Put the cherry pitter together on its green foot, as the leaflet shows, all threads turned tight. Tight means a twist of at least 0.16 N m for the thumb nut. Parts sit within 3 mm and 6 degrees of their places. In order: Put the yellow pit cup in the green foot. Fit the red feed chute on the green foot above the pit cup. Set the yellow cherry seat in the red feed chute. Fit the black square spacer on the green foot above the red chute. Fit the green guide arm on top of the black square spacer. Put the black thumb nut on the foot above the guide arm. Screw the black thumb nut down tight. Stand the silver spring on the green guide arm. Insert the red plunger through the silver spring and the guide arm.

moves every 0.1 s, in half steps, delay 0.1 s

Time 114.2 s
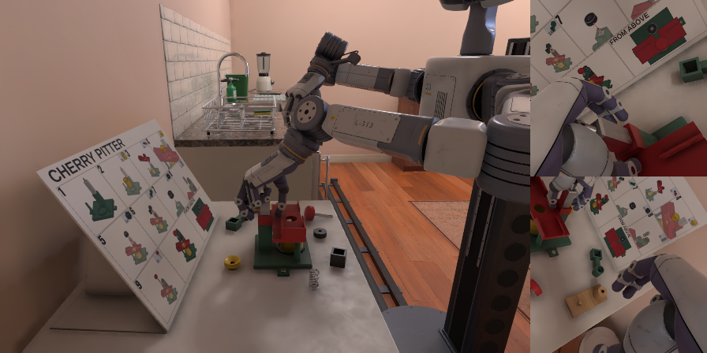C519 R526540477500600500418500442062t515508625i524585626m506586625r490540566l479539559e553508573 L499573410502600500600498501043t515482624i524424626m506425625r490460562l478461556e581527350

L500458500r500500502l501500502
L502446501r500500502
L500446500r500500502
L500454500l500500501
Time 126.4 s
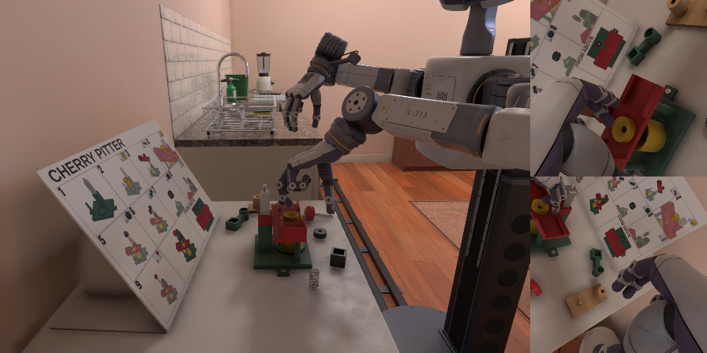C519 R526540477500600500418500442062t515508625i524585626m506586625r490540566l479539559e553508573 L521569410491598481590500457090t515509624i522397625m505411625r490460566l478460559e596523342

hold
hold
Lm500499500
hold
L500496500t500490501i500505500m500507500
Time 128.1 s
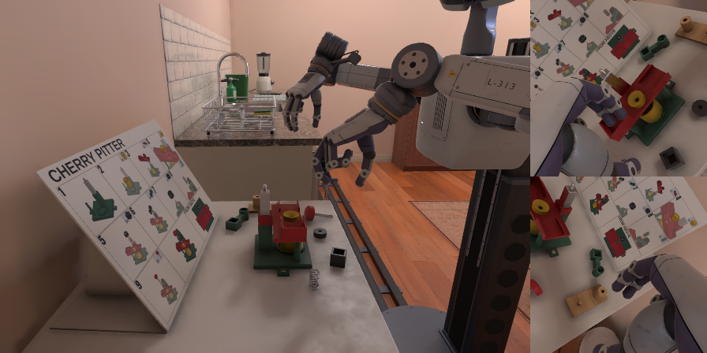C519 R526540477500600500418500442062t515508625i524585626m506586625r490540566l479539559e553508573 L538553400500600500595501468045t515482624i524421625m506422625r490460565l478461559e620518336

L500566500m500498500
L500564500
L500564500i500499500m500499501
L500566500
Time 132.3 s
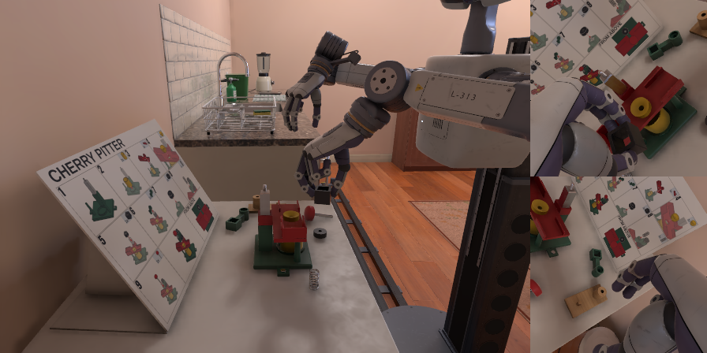C519 R526540477500600500418500442062t515508625i524585626m506586625r490540566l479539559e553508574 L526557403500600500597500477025t515473624i524433625m506433625r491459557l479460553e610519337

L406458527499476502500
L410464525499476502500r500499499l500499499
L415472523499478502500
L433490518499482502500
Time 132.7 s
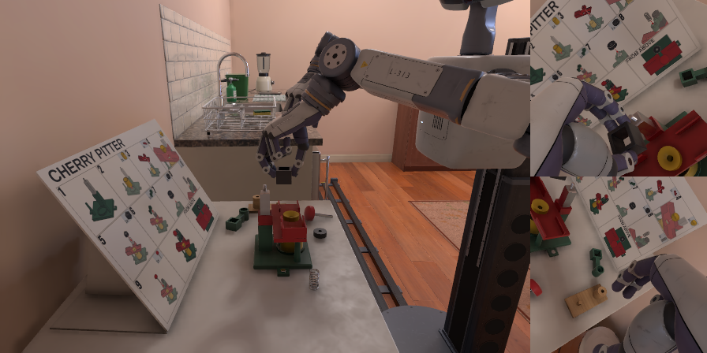C519 R526540477500600500418500442062t515508625i524585626m506586625r490540566l479539559e553508573 L507549408500600500600500494025t515473624i524433625m506433625r490458556l478458551e589517345

L460512510500490500500
L483522503500496500500
hold
L502504501
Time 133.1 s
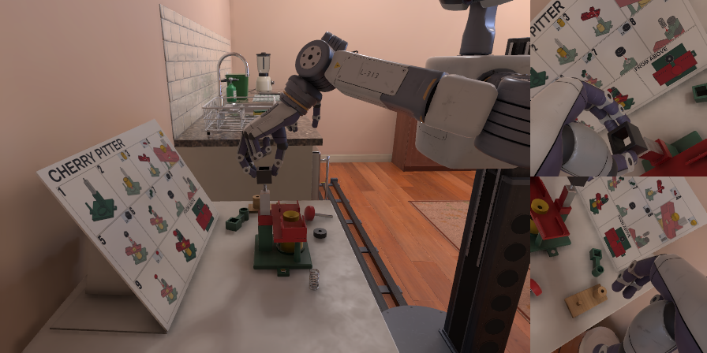C519 R526540477500600500418500442062t515508625i524585626m506586625r490540566l479539559e553508573 L499550410500600500600500501025t515473624i524433625m506433625r490458556l478458550e581517350

hold
hold
L501514498502498501500
L501526498e509502494
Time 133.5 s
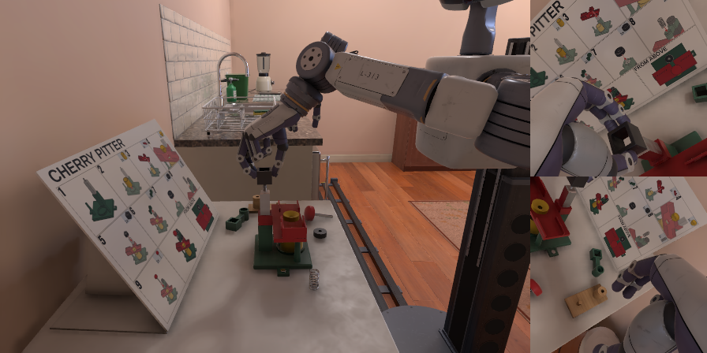C519 R526540478500600500418500442062t515508625i524585626m506586625r490540566l479539559e553508573 L500551410500600500600500501025t515473624i524433625m506433625r490458556l478458550e581517350

L501528498502500501500
L498524499
L500532500
L501538498
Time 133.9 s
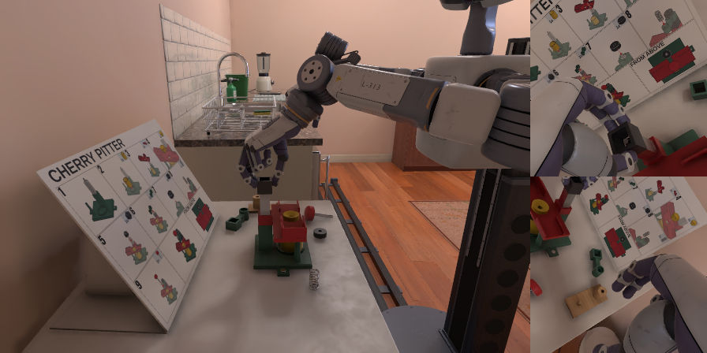C519 R526540477500600500418500442062t515508625i524585626m506586625r490540566l479539559e553508574 L500556410499600501600501501025t515473624i524433625m506433625r490458556l478458550e582518349

L501544498
L500542500
L500536500
L500526500
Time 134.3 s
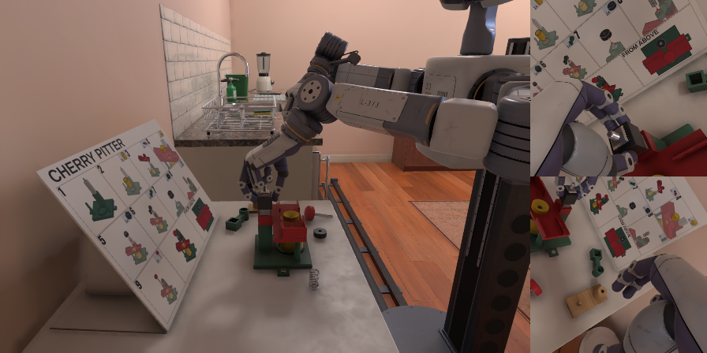C519 R526540477500600500418500442062t515508625i524585626m506586625r490540566l479539559e553508574 L500565410499600501600501501025t515473624i524433625m506433625r490458556l478458550e582521349

L500516500
hold
hold
Lt501487497i499507498m500506498r500499500
Lt500495499i500502499m500502499
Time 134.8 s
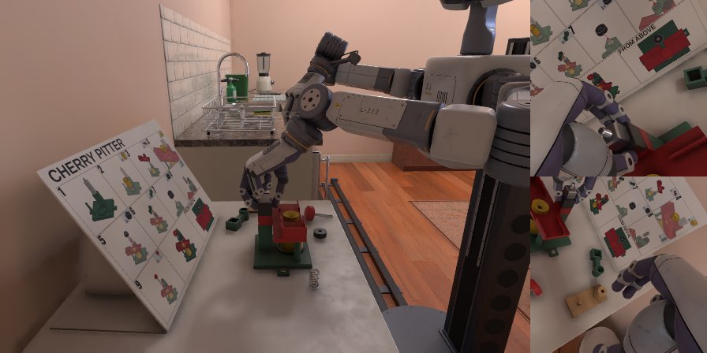C519 R526540477500600500418500442062t515508625i524585626m506586625r490540566l479539559e553508574 L500567410499600501600501501025t515473624i524433625m506433625r490458556l478458550e582522349

Lt500501500i500499500m500499500r500501500
Lt500503500i500497500m500497500r500501500
Lt500505500i500495500m500495500
Lt500513500i500488500m500487500r500501504l500502504
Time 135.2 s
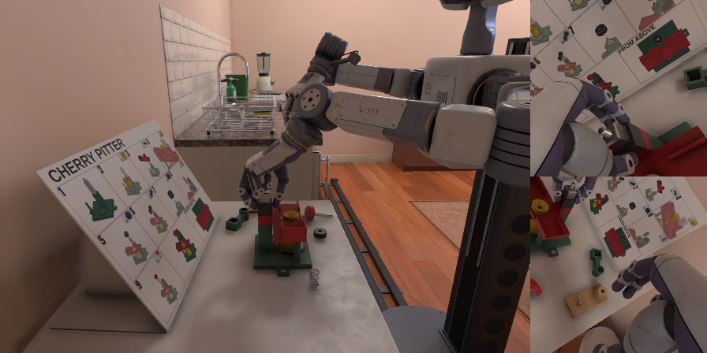C519 R526540477500600500418500442062t515508625i524585626m506586625r490540566l479539559e553508574 L500568410499600501600501501029t515476624i524431625m507431625r490458556l478458550e582522349

Lt500511500i500490500m500490500l500501503
Lt500507500i500494500m500494500r500501507l501502506
Ll500501502
Lr500500504l501502503
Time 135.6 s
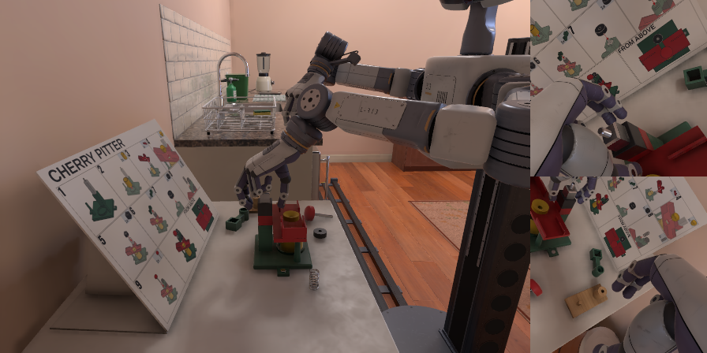C519 R526540477500600500418500442062t515508625i524585626m506586625r490540566l479539559e553508573 L500568410499600501600501501050t515486625i524421625m507420625r490459562l478460555e582522349

L500496500l501501503
L500476500r500500502
L499450502
L497422505500502500500l500500501
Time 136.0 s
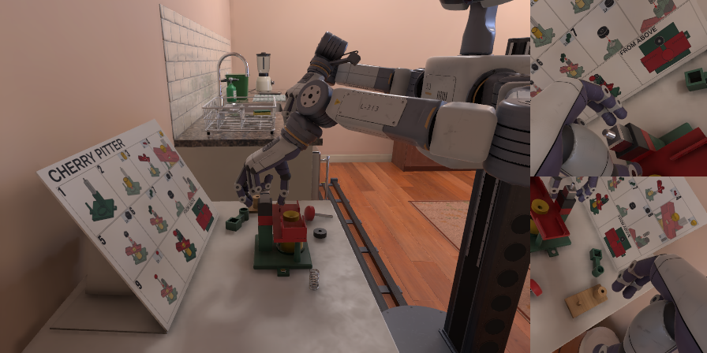C519 R526540477500600500418500442062t515508625i524585626m506586625r490540566l479539559e553508573 L500565410499600501600501501050t515486625i524421625m507420625r490459565l479461558e582522349

Re500500500 L490416515500506500500r500500501e483468511
L473464537500516500500e465484525
L457524563500526500500e449508538
L446566575498532499500e443520544
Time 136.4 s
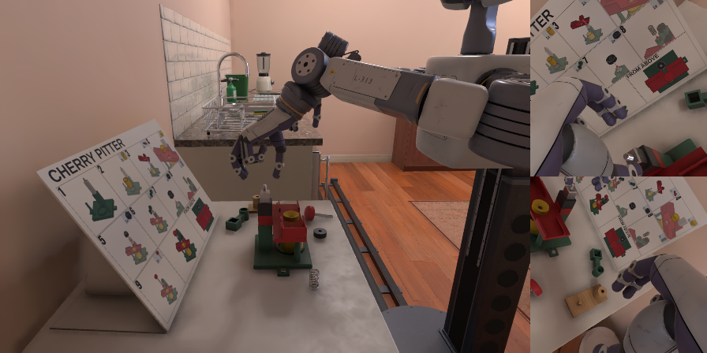C519 R526540477500600500418500442062t515508625i524585626m506586625r490540566l479539559e553508573 L496554415499600501600501493050t515486625i524421625m507420625r490459566l479461559e579517351

L445572574498532499500
L446570575500532500500
L452570574502530501500
L459576562499526502500
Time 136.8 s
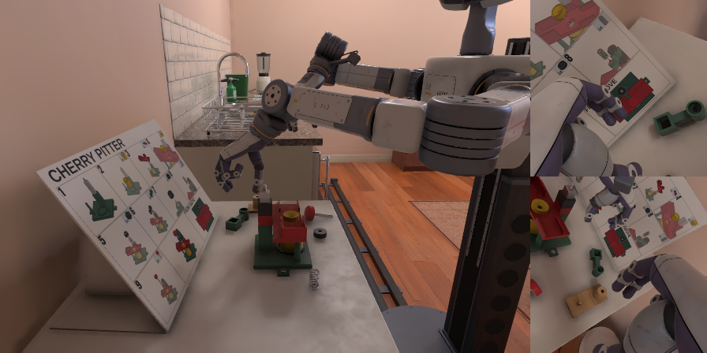C519 R526540477500600500418500442062t515508625i524585626m506586625r490540566l479539559e553508573 L485568430500600500596500471050t515486625i524421625m507420625r490459566l479461559e567522361

L467578547499520502500
L481568526500512500500
L493550510
L500528500
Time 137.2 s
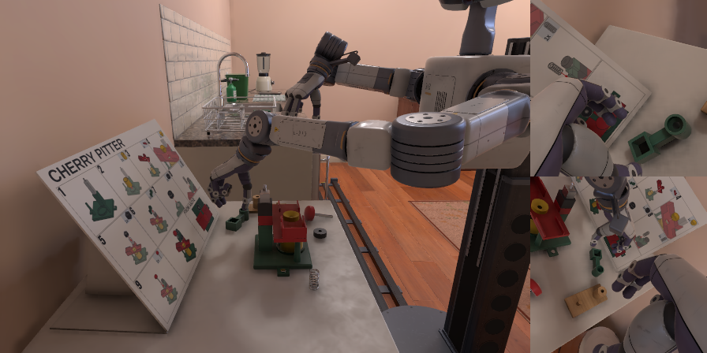C519 R526540478500600500418500442062t515508625i524585626m506586625r490540566l479539559e553508573 L479582439501600500591499459050t515486625i524421625m507420625r490459566l479461559e560529370

hold
hold
hold
L500518500t500495500i500504500m500504500
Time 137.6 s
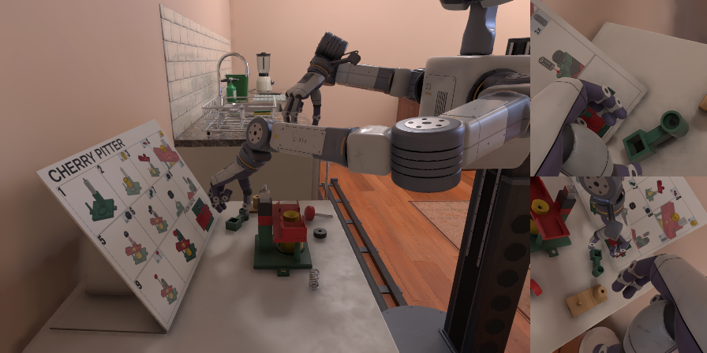C519 R526540477500600500418500442062t515508625i524585626m506586625r490540566l479539559e553508573 L479584439500600500591500459050t515486625i524421625m507420625r490459566l479461559e560531371

L500536500i500502500m500502500r500500499l500499500e502510501
L500546500501500503500t500496500i500503500m500504500r499500500e501514503
L498538499501500503500t500495499i499503499r500500499
L500522500t500500499i500501500m499500500r500500501
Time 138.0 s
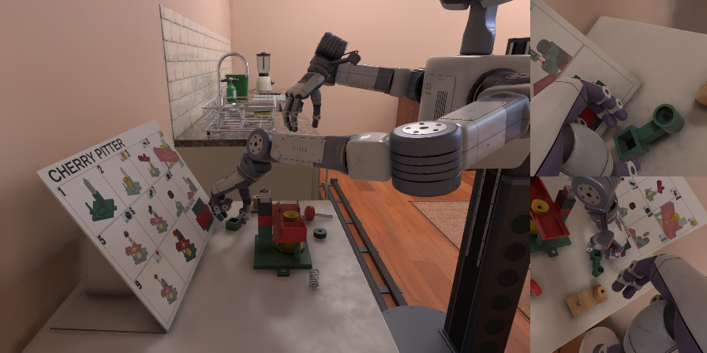C519 R526540477500600500418500442062t515508625i524585626m506586625r490540566l479539559e553508573 L479591439499600500591501459043t515482625i524424625m507424625r490459566l479461559e560533371

Lt500501500m499500500
Lt500502500
Lm500501500
L500500500
Lt500496500i500505500m501505500
hold
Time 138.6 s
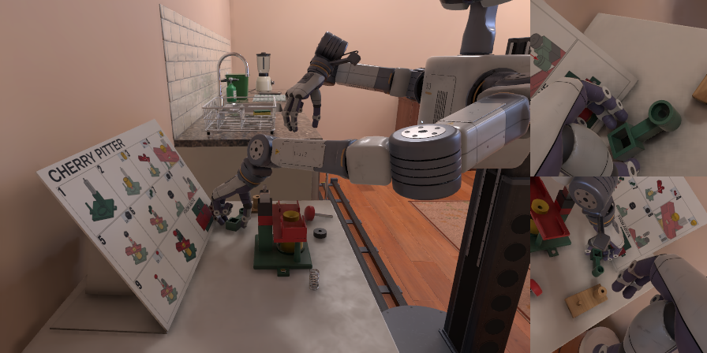C519 R526540477500600500418500442062t515508625i524585626m506586625r490540566l479539559e553508574 L479593439499600500591501459042t515482624i524424625m506425625r490459566l479461559e560534371

Lt500496500i500505500m500505500
Lt500496500i500505500m500505500
Li500505500m500505500
Lt500497500i500505500m500505500
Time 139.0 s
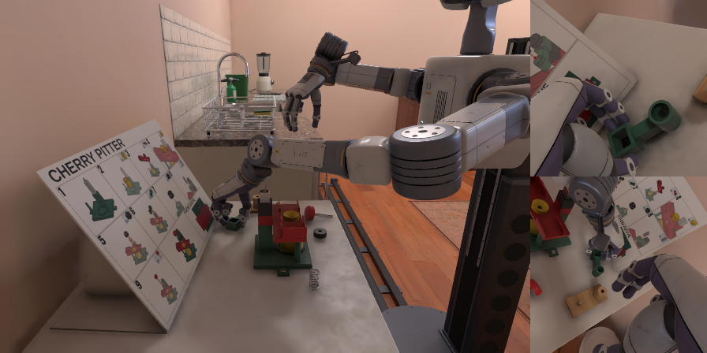C519 R526540477500600500418500442062t515508625i524585626m506586625r490540566l479539559e553508574 L479593439499600500591501459030t515477624i524431625m506431625r490459566l479461559e560534371

Lt500497500i500505500m500505500
Lt500500501i500501500m500501500
Lt501493499i499503499m500502499r500500499
Lt501486497i499505498m500505498r500500497l500500497
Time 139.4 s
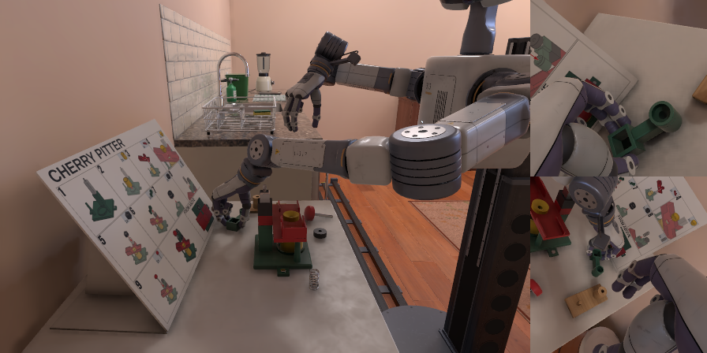C519 R526540477500600500418500442062t515508625i524585626m506586625r490540566l479539559e553508574 L479593439499600500591501459028t515477625i524434626m506434626r490459566l479461559e560534371

Lt502482495i499508498m499507497
Li499508498r500500497l501500497
L501488498t501483496i499510498m499509497r500500497l501499498
L501466498500502500500r500500497l501499498
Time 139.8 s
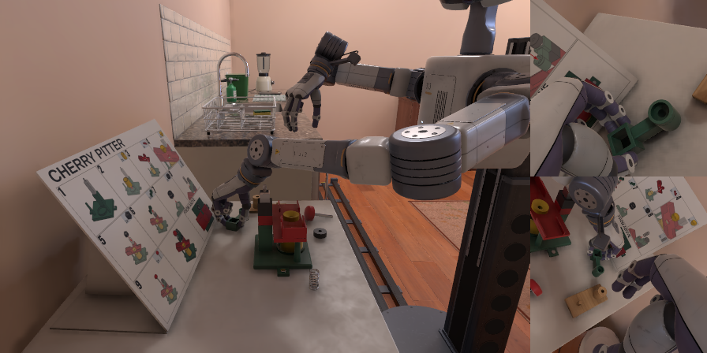C519 R526540477500600500418500442062t515508625i524585626m506586625r490540566l479539559e553508574 L479593439499600500591501459025t515474624i524434625m506434625r490460563l479461556e560534371

L505444492500510500500r500500497l500500498
L515430481500524500500t501482495r500500497l500500498
L520430470500532500500
L523436465500538500500m500508497r500499497l500499498
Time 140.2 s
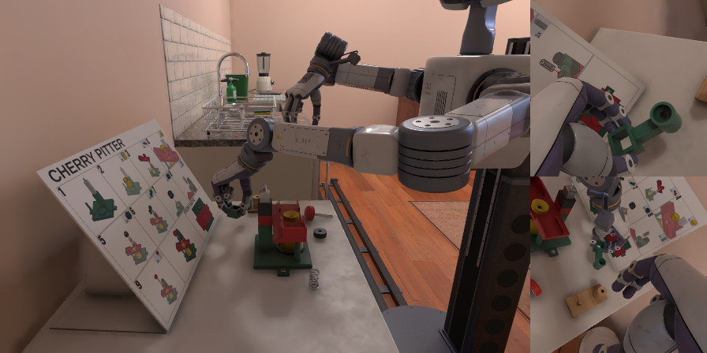C519 R526540478500600500418500442062t515508625i524585626m506586625r490540566l479539559e553508574 L481582436499600500586501449025t515475624i524435626m506435625r490460560l479460553e562530368

L525442466500538500500
L525444466501538498500
L524446468501538498500t502482495r499499499l500499499
L522444467500538500500
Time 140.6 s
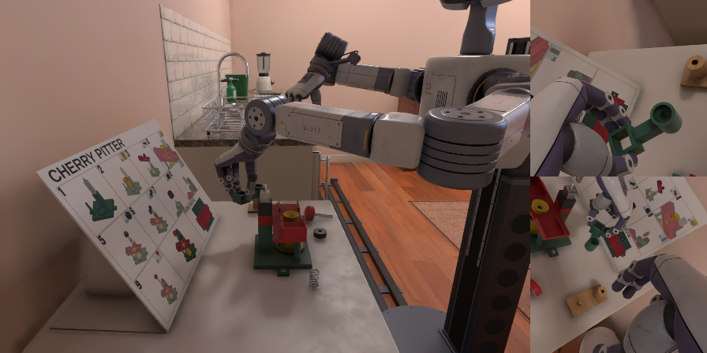C519 R526540477500600500418500442062t515508625i524585626m506586625r490540566l479539559e553508574 L486570429500600500570501428025t515475624i524435626m506435625r490459557l479459552e567527362

L523444465500540500500
L523446465500540500500r500499499e509480489
L525446466500538500500
L522444467500538500500
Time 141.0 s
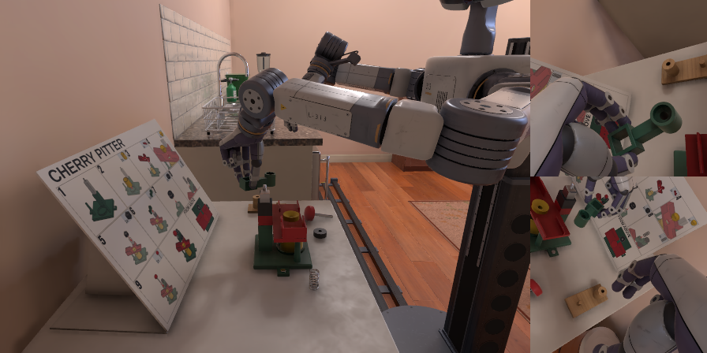C519 R526540477500600500418500442062t515508625i524585626m506586625r490540566l479539559e553508574 L491558422499600501547501412025t515475624i524435626m506435625r490458556l478458551e569524359

L524446468500538500500
L524446468498538499500
L524450468498538499500
L522458469500536500500
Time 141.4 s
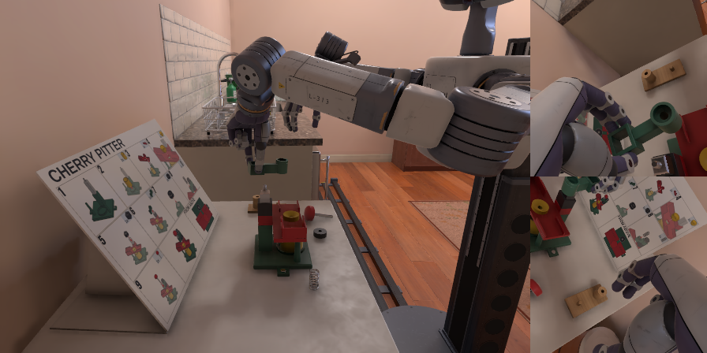C519 R526540477500600500418500442062t515508625i524585626m506586625r490540566l479539559e553508573 L496547415499600500522501402025t515475624i524435626m506435625r490457556l478458551e570520358

L519484472501530498500
L513518480499522497500
L508542488498514499500
L503548495
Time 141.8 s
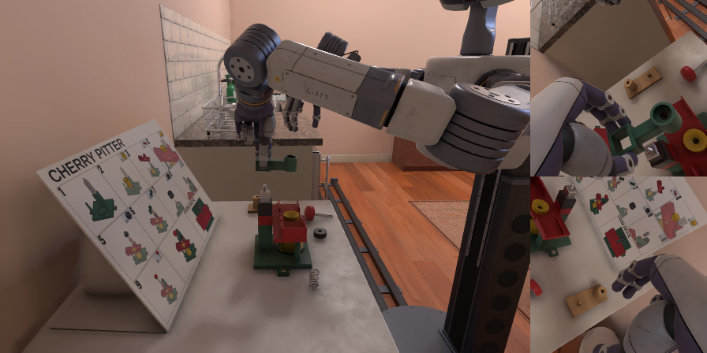C519 R526540477500600500418500442062t515508625i524585626m506586625r490540566l479539559e553508573 L500546410500600501502501400025t515475624i524435626m506435625r490457556l478458551e569520359

L501534498e506508494
hold
hold
hold
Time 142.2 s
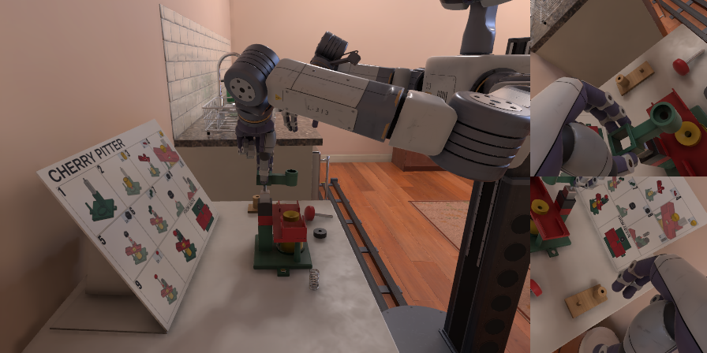C519 R526540477500600500418500442062t515508625i524585626m506586625r490540566l479539559e553508573 L500552410499600500501500400025t515475624i524435626m506435625r490457556l478458551e570522358

hold
L499510502501500496500
L499520502501500491500
L499526502501500491500
L499524502500498493500
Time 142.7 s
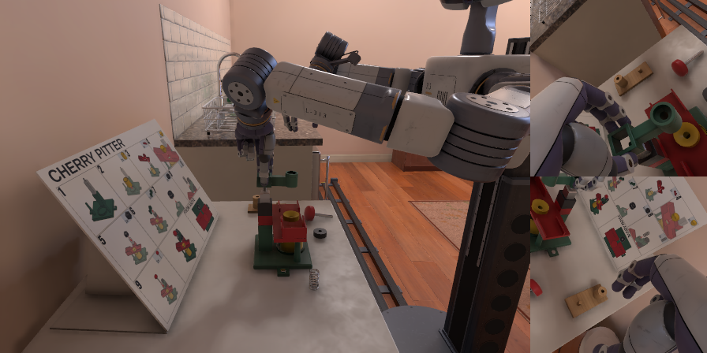C519 R526540477500600500418500442062t515508625i524585626m506586625r490540566l479539559e553508574 L500554410502600501501501400025t515475624i524435626m506435625r490457556l478458551e569523359

L500526500
L500526500
L500524500
L500520500
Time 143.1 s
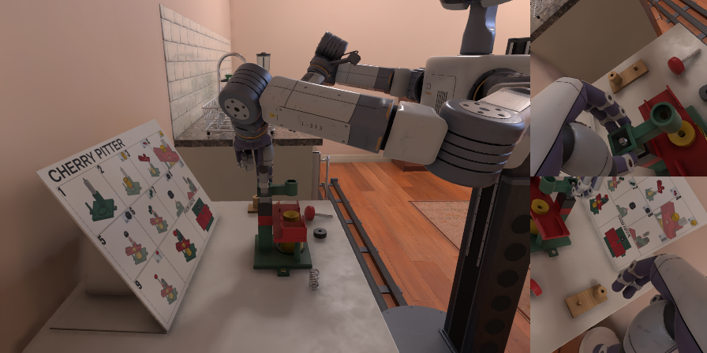C519 R526540477500600500418500442062t515508625i524585626m506586625r490540566l479539559e553508574 L500559410506600501502501400025t515475624i524435626m506435625r490457556l478458551e569525360

L500512500
hold
hold
Lt502486497i499507498m500506498
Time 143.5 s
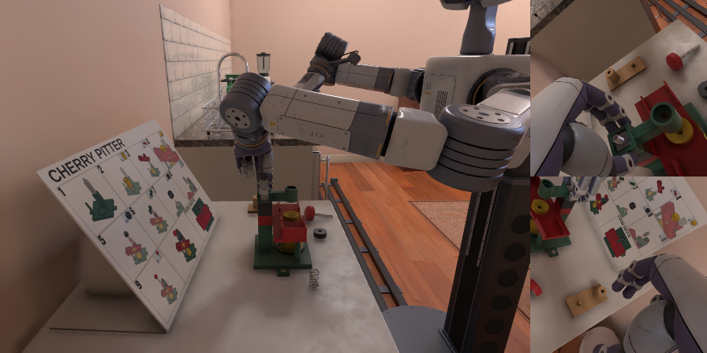C519 R526540477500600500418500442062t515508625i524585626m506586625r490540566l479539559e553508574 L500562410505600501502501400025t515475624i524435626m506435625r490457556l478458551e569526359

Lt501495499i500502499m500502499
Lt500501500i500499500m500499500
Lt500503500i500497500m500497500
Lt500505500i500495500m500495500
Lt500513500i500484500m500485500r500501502l501502502
Lt500510500i500487500m500488500r500502506l500501503
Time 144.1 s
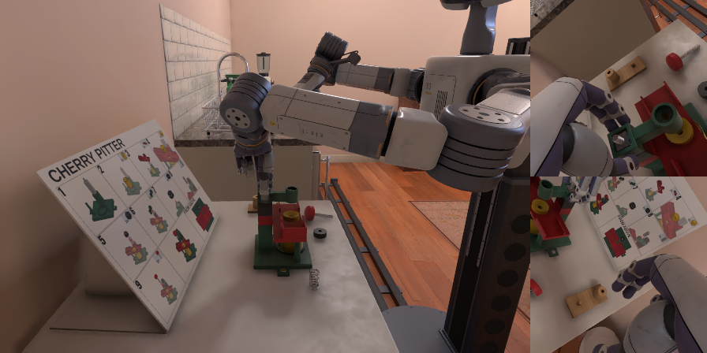C519 R526540477500600500418500442062t515508625i524585626m506586625r490540566l479539559e553508574 L500562410505600501502501400033t515479625i524431626m506431625r490457556l478458551e569526359

Lt500506500i499492500r500500505l501502506
Lr500501503l500501505
Lt500499500r500500502l500501502
L500496500r500500502l500500502
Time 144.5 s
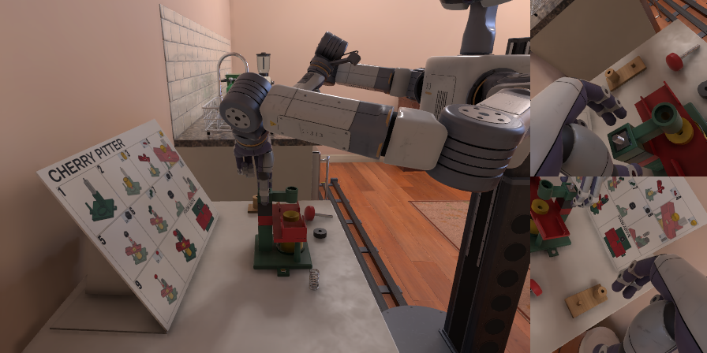C519 R526540477500600500418500442062t515508625i524585626m506586625r490540566l479539559e553508574 L500562410505600501502501400052t515487625i523420626m506420625r490459562l479461557e569526359

L500478500r500500502
L503456502r500500502
L523446513r500500502l500500501e509476489
L546450525r500500502l500500501e520480480
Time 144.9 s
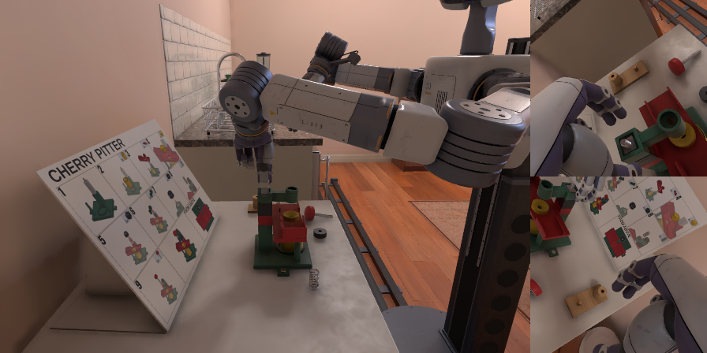C519 R526540477500600500418500442062t515508625i524585626m506586625r490540566l479539559e553508574 L500556411505600501502501400051t515486625i523420626m506420625r490459564l478460558e569525360

L570476539501500503500e539494466
L585506549499500504500r500501501e547502461
L593524551
L592524553501500503500
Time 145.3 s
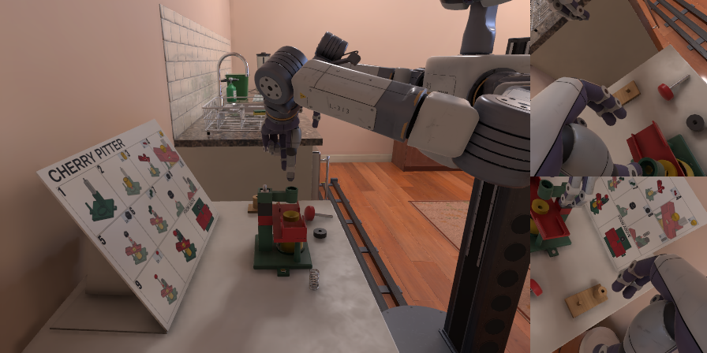C519 R526540477500600500418500442062t515508625i524585626m506586625r490540566l479539559e553508574 L515553419503600500502500400051t515486625i523420626m506420625r490460566l478461559e576522353

L592524553
L592526553501502503500
L582536546
L567546537501500503500
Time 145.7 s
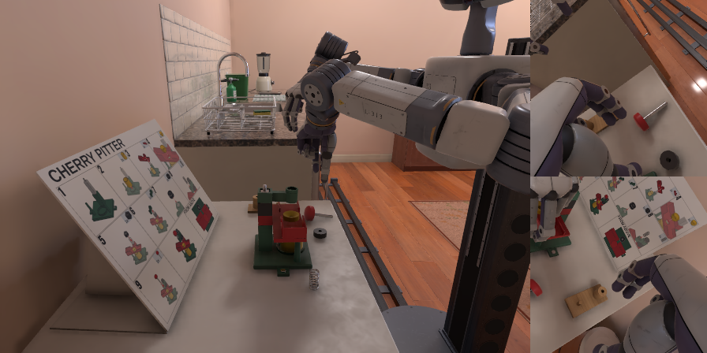C519 R526540477500600500418500442062t515508625i524585626m506586625r490540566l479539559e553508574 L534558430501600500501500400051t515486625i523420626m506420625r490460566l478461559e584524348

L534556517
L504562501e509512497
L488566490
L483564486
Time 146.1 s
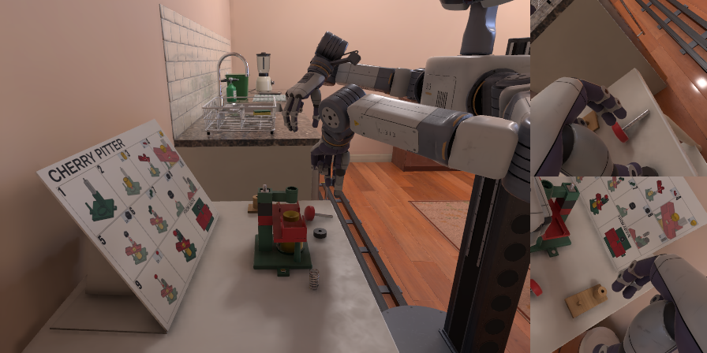C519 R526540477500600500418500442062t515508625i524585626m506586625r490540566l479539559e553508574 L540570433500600500501500400051t515486625i523420626m506420625r490460566l478461559e588527346

L480564487
L483562489
L485556490
L489544491
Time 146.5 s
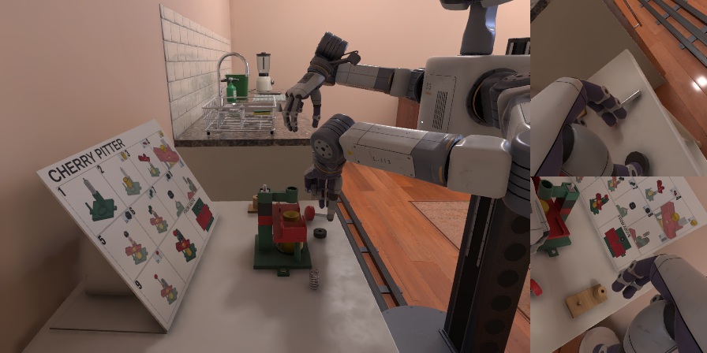C519 R526540477500600500418500442062t515508625i524585626m506586625r490540566l479539559e553508574 L536583430500600500501500400051t515486625i523420626m506420625r490460566l478461559e588531346

L493524496
L497508498
hold
hold
hold
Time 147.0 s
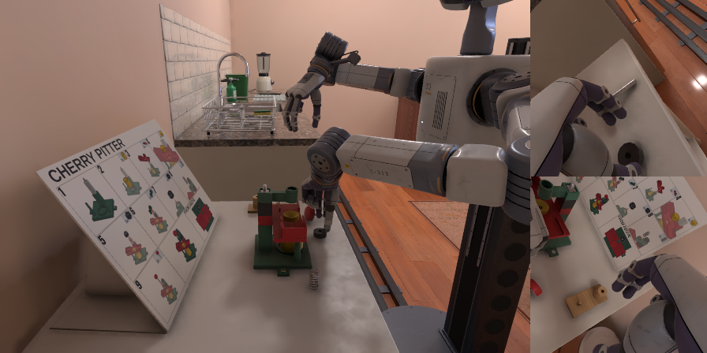C519 R526540477500600500418500442062t515508625i524585626m506586625r490540566l479539559e553508573 L535587429500600500501500400051t515486625i523420626m506420625r490460566l478461559e588533347

L494514494t500498500i500502500m500501500
L488526490t501492499i500504499m500504499r500500499l501500499
L486532488t500497500i500502500m500501500r500499500l501500500
L487528491t501491499i500505499m500505499r500500499l501500499
L493518496t500499500i500502500m500501500r500500501l500500501
